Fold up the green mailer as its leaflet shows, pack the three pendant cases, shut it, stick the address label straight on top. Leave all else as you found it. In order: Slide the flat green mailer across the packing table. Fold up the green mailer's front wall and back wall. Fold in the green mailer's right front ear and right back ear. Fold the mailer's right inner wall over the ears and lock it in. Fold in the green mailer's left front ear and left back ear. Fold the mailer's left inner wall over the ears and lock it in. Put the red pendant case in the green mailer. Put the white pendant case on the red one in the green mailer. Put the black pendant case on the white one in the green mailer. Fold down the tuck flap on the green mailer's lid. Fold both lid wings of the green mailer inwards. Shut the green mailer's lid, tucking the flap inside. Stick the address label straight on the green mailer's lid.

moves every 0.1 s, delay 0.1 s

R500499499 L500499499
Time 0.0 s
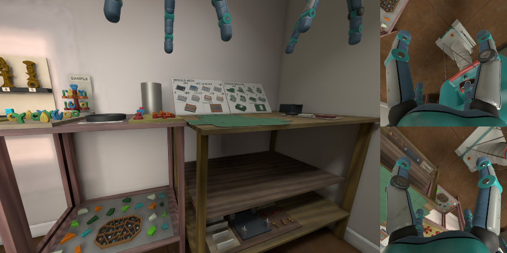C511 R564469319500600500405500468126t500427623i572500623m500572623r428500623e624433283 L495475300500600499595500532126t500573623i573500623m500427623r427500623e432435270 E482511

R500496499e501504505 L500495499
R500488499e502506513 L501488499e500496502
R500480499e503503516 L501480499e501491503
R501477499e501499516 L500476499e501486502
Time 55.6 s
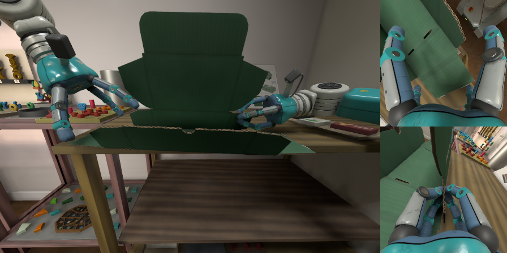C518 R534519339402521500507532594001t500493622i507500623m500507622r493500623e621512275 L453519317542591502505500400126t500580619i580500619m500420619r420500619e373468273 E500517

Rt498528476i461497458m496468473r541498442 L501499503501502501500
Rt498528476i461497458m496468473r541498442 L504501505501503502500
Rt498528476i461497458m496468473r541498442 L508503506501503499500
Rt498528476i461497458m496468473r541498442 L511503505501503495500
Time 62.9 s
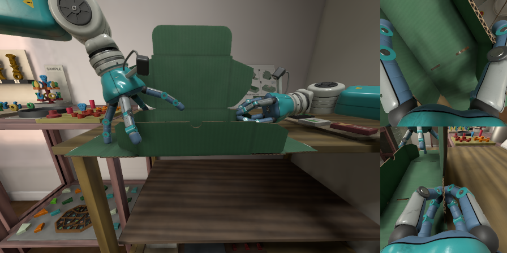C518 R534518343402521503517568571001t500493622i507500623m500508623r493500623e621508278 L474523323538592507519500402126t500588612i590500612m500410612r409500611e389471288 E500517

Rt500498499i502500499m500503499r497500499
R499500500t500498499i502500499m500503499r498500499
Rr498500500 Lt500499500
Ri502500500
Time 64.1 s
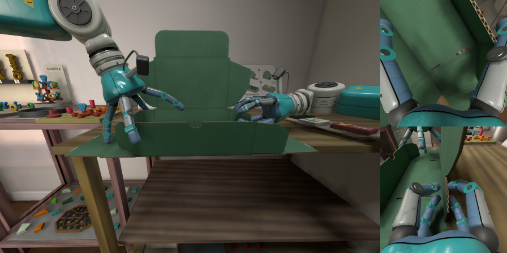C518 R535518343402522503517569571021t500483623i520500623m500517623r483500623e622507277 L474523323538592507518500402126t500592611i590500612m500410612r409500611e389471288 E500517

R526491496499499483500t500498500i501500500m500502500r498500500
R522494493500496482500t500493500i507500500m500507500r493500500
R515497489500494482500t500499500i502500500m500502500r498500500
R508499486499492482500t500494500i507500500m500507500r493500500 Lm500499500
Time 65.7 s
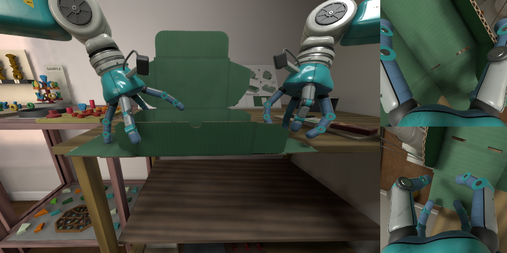C518 R553520320470592477539534586058t500464623i536500624m500536624r464500624e622474285 L474523323538592507519500402126t500591611i590500612m500413613r409500611e389471288 E500517

R501501490500494490500 Lm500496498
R500500494500496494500
Lm500497498
Ri501500500
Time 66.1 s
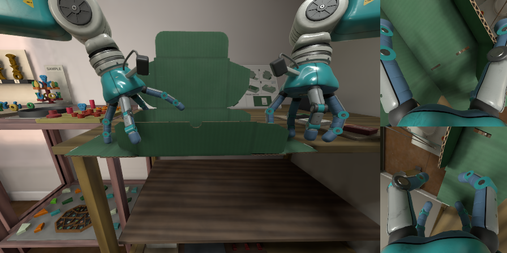C518 R554522315490596475535527590069t500459623i541500623m500541624r459500624e619472287 L474523323538592507519500402126t500591611i590500612m500409611r409500611e389471288 E500517

hold
Rt500499500i502500500m500502500r499500500
R494501499
R486505498499501500500t500499500
R486509498
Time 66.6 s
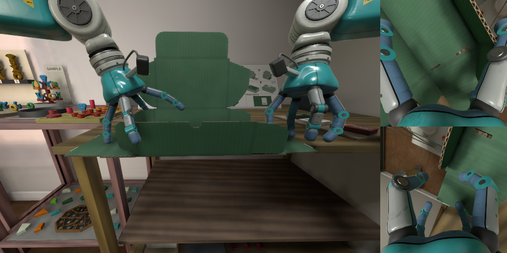C518 R553522314490596475535527590071t500458623i542500623m500542624r458500623e618472288 L474523323538592507518500402126t500591611i590500612m500409611r409500611e389471288 E500517

R493510499500502500500
R498507500500505500500
R498505500500508500500
R497504501499512500500
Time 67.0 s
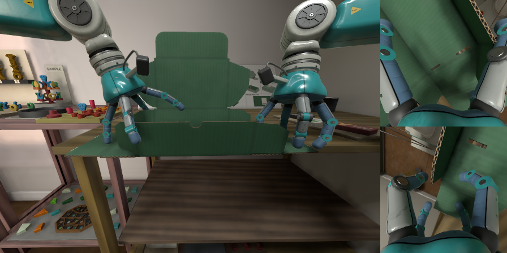C518 R549525314489596475538527589070t500458623i543500623m500541623r458500623e616474289 L474523323538592507518500402126t500591611i590500612m500409611r409500611e389471288 E500517

R496503501499516501500m500503501 Lm500500499
R495503502499518501500m500504501
R495503503499518500500m500505501
R495503503499518500500m500506502
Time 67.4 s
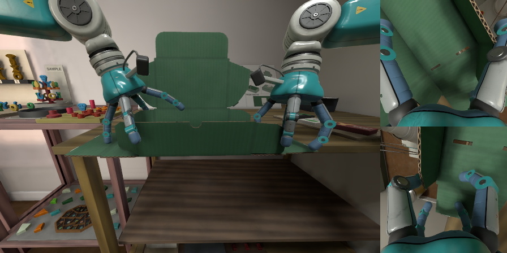C518 R547525315484596479557527578069t500457623i543500623m500540622r458500623e617474289 L474523324538592507518500402126t500590611i590500612m500411612r409500611e389471289 E500517

R495503504499519501500m500507502 Lm500497498
R496503504499519501500e504498497 Lm500496498
R496503504499519500500m500508502 Le497499498
R496503505499519500500t500499500m500509502 Lm500497498
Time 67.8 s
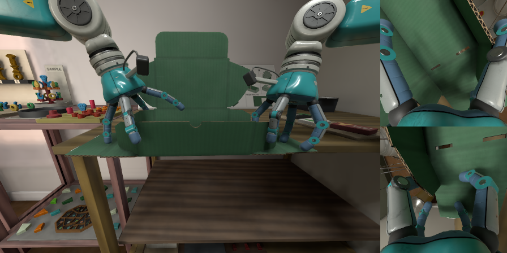C517 R545525317478596484576527559068t500458623i543500623m500539622r458500623e618473288 L474523324538592507519500402126t500590612i590500612m500410612r409500611e389471289 E500517

R496503506499519501500m500510502
R494500507499515501500 Lt500501500
R490496509499510500500m500511502
R484493509500505500500m500510501 Lm500500499
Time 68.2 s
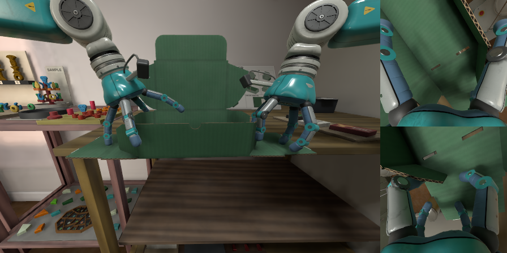C517 R543526320475596489589527538071t500458623i543500623m500541623r458500623e618472288 L474524324538592507518500402126t500590612i590500612m500408610r409500611e389471289 E500517

R478492506 Lm500501500
R479494503t500498500m500497499
R484497501m500494499 Lr501500501
R500498500m500493499 Lt500499500m500498499
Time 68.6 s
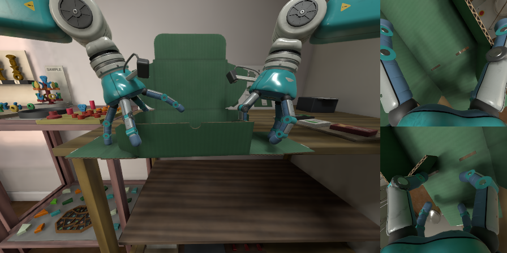C518 R536523322475596490590527534080t500458623i543500623m500550624r458500623e612472292 L474524324538592507519500402126t500591612i590500612m500410612r409500611e389471288 E500517

R517497499500498500500
R529497501503497499500 Lt500499500
R533498504509497497500
R530498507513498495500t500501500
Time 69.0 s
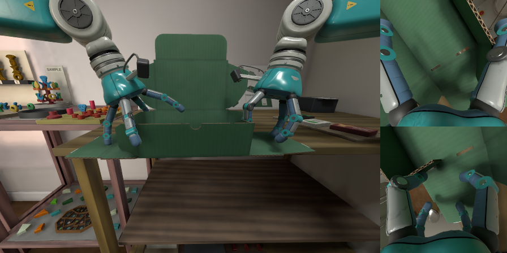C518 R541523323475596491589526536074t500456623i543500623m500543623r458500623e616471289 L474524324538592507519500402126t500591611i590500612m500408611r409500611e389471288 E500517

R524498508515498494500
R520498510517498493500
R518498511517499493500 Lm500501501
R508499521512499495500 Lr502500502
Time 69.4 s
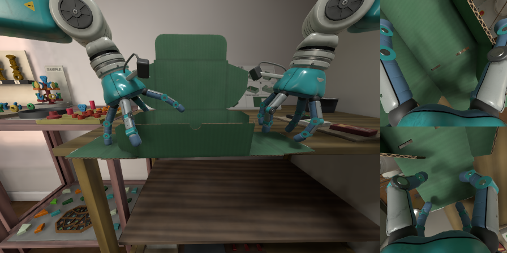C518 R552522327483598513590510543073t500457623i543500623m500543623r458500623e623469283 L474524324538592507518500402126t500590611i590500612m500408610r409500611e389471288 E500517

R494502535506499497500 Lm500502501
R484505532
R482509514501499500500 Lm500503502r503500502
R488509502 Lr503500501
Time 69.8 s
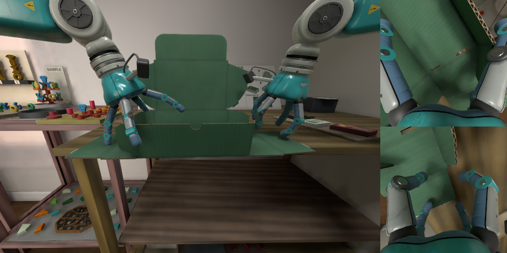C518 R551524339488596523589500545073t500457623i543500623m500543623r458500623e619470287 L474524324538592507519500402126t500591611i590500612m500409611r409500611e389471288 E500517

R496507499500499500500
R498505499500496500500r499500500
R497505498500493500500
R496504497500488501500r498500501
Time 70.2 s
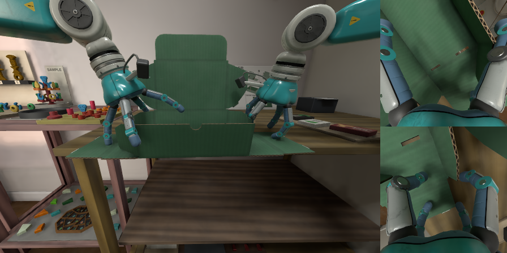C517 R548526340487596524588500548073t500457623i543500623m500543623r458500622e616472289 L474524324538592507518500402126t500591611i590500612m500409611r409500611e389471288 E500517

R495504497500484501500
R495504496500482501500
R495504496500482501500r496500502
R495504495500482502500
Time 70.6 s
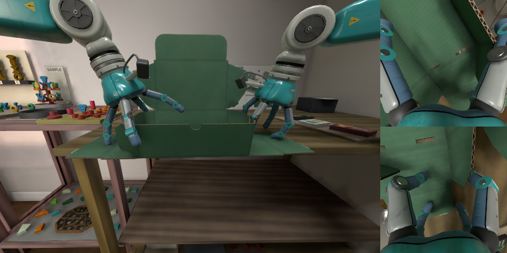C518 R547526339483596520576500565073t500457623i543500623m500543623r459500622e616472289 L474524324538592507518500402126t500591611i590500612m500409611r410500611e389471288 E500517

R496504495500482502500r495500502
R496504494500482501500
R496504494500482501500r494500502
R496504494500481501500
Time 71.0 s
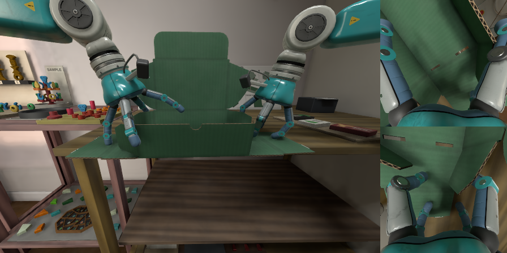C518 R545526337478596515559500581073t500457623i543500623m500543623r459500622e617473289 L474524324538592507518500402126t500591611i590500612m500410612r410500611e389471288 E500517

R496504493500481501500i501500499r493500502 Lm500501500
R497504493500481501500r493500502
R497504492499481502500r493500502 Lm500499499
R498505492499481502500r492500502
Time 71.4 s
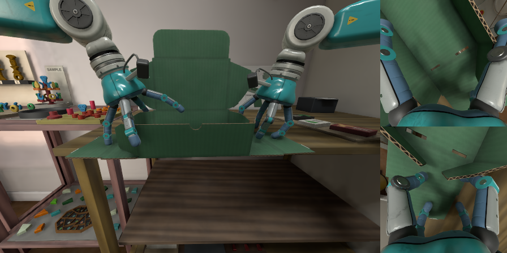C518 R544526335475596509532500595073t500457623i542500623m500543623r459500623e617474289 L474524324538592507518500402126t500591611i590500612m500411612r410500611e389471288 E500517

R498505492499481501500
R499505492500481501500
R499505492499481502500 Lr501500501
R498500492499488504500i502500501r492500501
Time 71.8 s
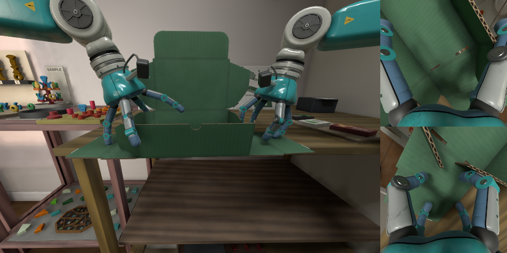C518 R543526332474596502508500600073t500457623i542500623m500543623r458500623e616475289 L474524324538592507518500402126t500591611i590500612m500411612r410500612e389471289 E500517

R496492492499496507500
R490490491499501507500 Lm500498499
R483491491r499500500e499496501
R478494493500501502500r505500499
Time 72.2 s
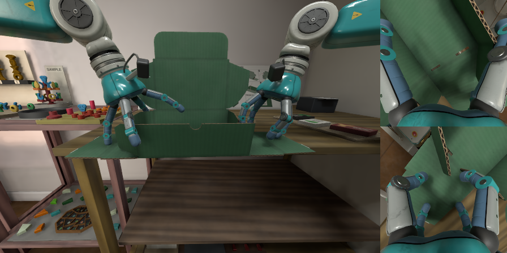C518 R542524329468595498495500600073t500457623i543500623m500543623r452500624e617476288 L474524324538592507518500402126t500591611i590500612m500410612r409500611e389471288 E500517

R476495495r506500499
R477495497 Lr502500501
R477496497t500498500i502500500m500502500r500500499
R478496498t500495500i503500500m500505500r497500500 Lr503500502
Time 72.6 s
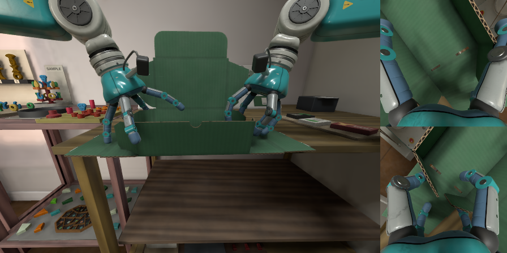C518 R531520326466594498496500600072t500457623i544500624m500543623r456500623e612473292 L474523324538592507518500402126t500591611i590500612m500408611r409500611e389471288 E500517

R479497498t500496500i501500500m500504500r499500500 Lt500499501m500501501
R480497499t500491500i506500500m500510500r494500500
R480497498t500494500i501500500m500506500r499500500
R483497498t500489499i506500499m500512499r493500500 Lm500502501
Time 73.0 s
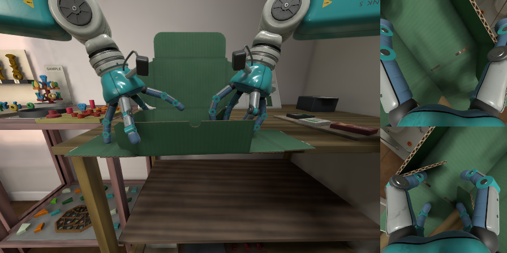C518 R523520326466594498496501600079t500454623i546500624m500546623r454500623e606473295 L474523324538592507518500402126t500591611i590500612m500408610r409500611e389471288 E500517

R488498499t500491499m500510499r495500500 Lm500503502
R493499500m500509499
R497499499t500495500i502500500 Lm500502501
Rm500503499 Lt500498502
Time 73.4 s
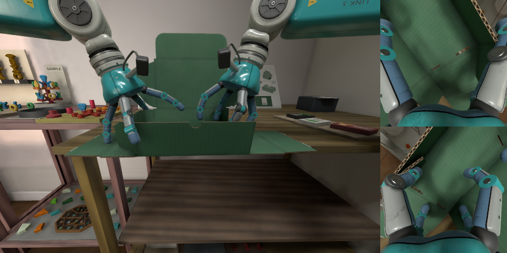C518 R518519325466594498496501600096t500446623i552500623m500556623r448500623e602473297 L474523324538592507518500402126t500591611i590500612m500409611r409500611e389471288 E500517

Lm500502501
Rm500502499 Lt500497502r503500502
Rt500496500m500501500
Rt500501500i496500500m500497500r503500500
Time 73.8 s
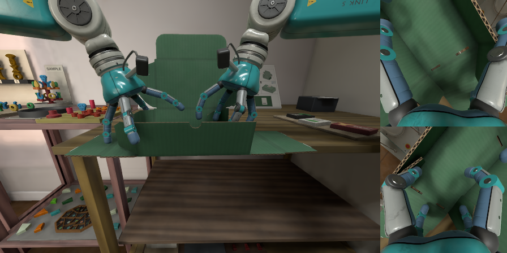C518 R517519325466594498496501600096t500446623i553500623m500555623r448500623e602473297 L474523324538592507518500402126t500592611i590500612m500410612r409500611e389471288 E500517

Rt500512500i483500499m500483500r517500499 Lt500497502
Rt500522498i470500496m500469497r530500496 Lm500499500
Rt500523496i471500494m500468494r530500494
R504499500t500508499i490500499m500488498r510500499
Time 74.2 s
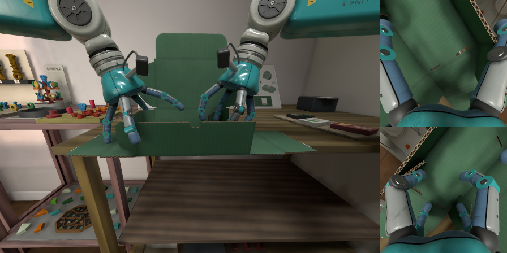C518 R517519325466594498496501600069t500457623i538500622m500540623r462500622e602473297 L474523324538592507518500402126t500590611i590500612m500410612r409500611e389471288 E500517

R512499500500500502500t500494501i508500502m500506502r492500502 Lr504500502
R522498501500500504500t500488502i516500504m500516504r484500504 Lm500502501
R532498501500500506500t500489501i515500502m500516502r485500502 Lt500499501
R537497501500500508500t500492501i512500501m500512501r488500501
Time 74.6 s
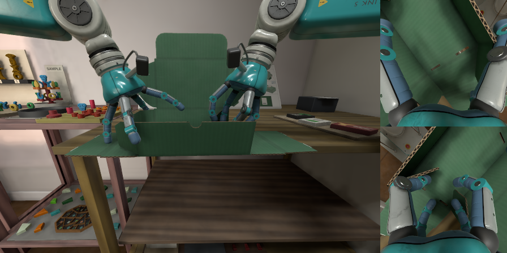C518 R522519326463593498496500600057t500462622i533500622m500532622r467500622e607474295 L474523324538592507518500402126t500590612i590500612m500408611r409500611e389471288 E500517

R539493500500500509500t500499500i505500500m500505500r495500500
R538490499499500510500t500495500i509500500m500509500r491500500e533501473
R536490497498502512500t500494500i509500500m500509500r491500500e534500469 Lt500499501r503500502
R531492496497505513500t500498500i504500500m500504500r496500500 Lt500500501
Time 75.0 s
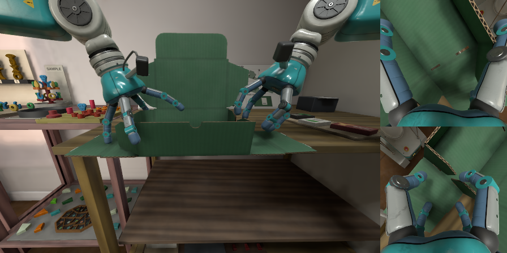C518 R538517326451587497496501600075t500455623i544500623m500544623r456500623e622476284 L474524324538592507518500402126t500590612i590500612m500410612r410500612e389471288 E500517

R524498495495509512500
R517501495494512511500t500505500i495500500m500495500r505500500 Lr502500501
R514505493493513510500t500505500i495500500m500495500r505500500
R513505494493513510500t500505500i495500500m500495500r505500500 Lt500498500
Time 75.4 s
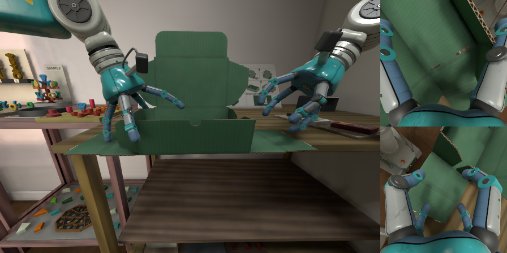C518 R549514324436577499508507599081t500453623i547500623m500547623r453500623e634477273 L474522324538592507518500402126t500591612i590500612m500410612r410500612e389470288 E500517

R513505494493513510500t500505500i495500500m500495500r505500500
R513505494494512510500t500505500i495500500m500495500r505500500
R512505493494512511500t500505500i495500500m500495500r505500500 Lr501500501
R512505494493513511500t500510500i490500500m500490500r511500500
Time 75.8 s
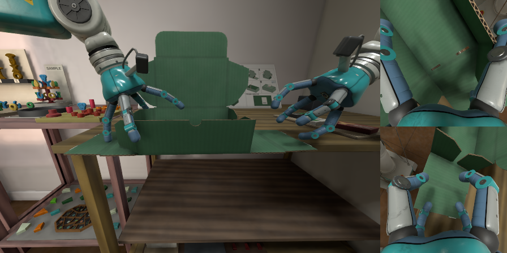C518 R555517322425566505524520595069t500460623i541500623m500541623r459500623e640479263 L474523324538592507518500402126t500590611i590500612m500410612r410500612e389470288 E500517

R513505494493513510500t500507499i490500498m500490498r510500498
R512504494493512510500t500501500i499500500m500499500r502500500 Lm500499500
R512504493493512510500t500504500i496500500m500496500r505500500 Lt500501500
R512505494494513510500t500511501i490500501m500490501r510500501
